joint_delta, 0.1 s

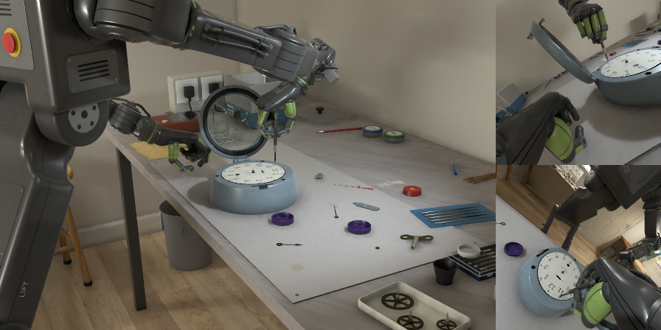R joints 67 19 -70 41 102 -107 -130, 496 -162 129, -6 12 -99, -87 47 11, 0, tips 18 35 107, 19 53 108, 7 45 63, -10 43 56, -22 42 51. L joints 49 40 -96 99 -13 -25 92, 449 45 25, 16 -34 -93, -83 47 -31, 3, tips 17 -34 107, 18 -60 107, 6 -43 74, -10 -40 66, -21 -39 59. Torso joints 472. Base. Camera -638 -989 554, 74 59 -33, 61 -79 -4

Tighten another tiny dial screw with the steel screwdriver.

R500500500500500500500501t501504498i501496498m500499501r499500501l500500501 L500500500500500500500501t500500500i500500500m500500499r500500500l500500500
